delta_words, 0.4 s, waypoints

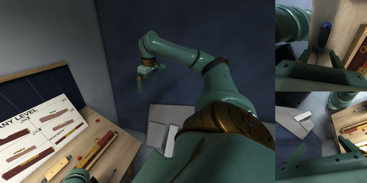R 52 274 428, 1 100 1, -66 1 -75, 110. L -191 603 50, 0 100 0, -83 0 56, 60. Base. Head -48 36. Camera 653, 0 59 81, 100 0 0

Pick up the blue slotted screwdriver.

L down 27 near 1
